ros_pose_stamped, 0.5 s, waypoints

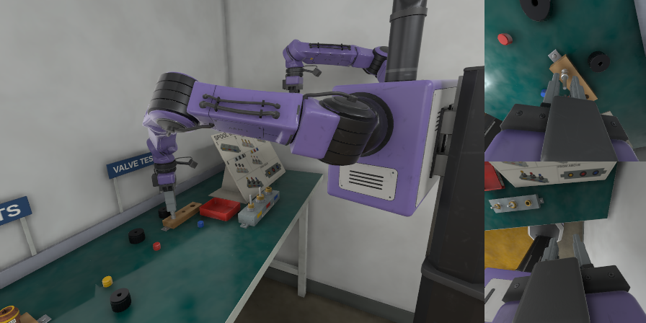R 460 -181 348, 0 0 -100, 39 -92 0, 31. L 588 336 69, 0 0 -100, 87 -50 0, 24. Base. Camera -122 651 419, 71 -65 -27, -68 -73 -5
right_pose: {position: {x: 0.4603, y: -0.1805, z: 0.3475}, orientation: {x: -0.980, y: -0.198, z: -0.002, w: 0.000}}
right_gripper: {position: 0.0311}
left_pose: {position: {x: 0.5884, y: 0.3358, z: 0.0690}, orientation: {x: 0.865, y: 0.502, z: 0.000, w: 0.002}}
left_gripper: {position: 0.0236}
base: {forward: 0.0000, left: 0.0000, turn_left: 0.000}

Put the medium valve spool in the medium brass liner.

right_pose: {position: {x: 0.4601, y: -0.1804, z: 0.3475}, orientation: {x: -0.980, y: -0.198, z: -0.002, w: 0.000}}
left_pose: {position: {x: 0.5878, y: 0.3363, z: 0.0738}, orientation: {x: 0.865, y: 0.502, z: 0.000, w: 0.002}}
left_gripper: {position: 0.0000}
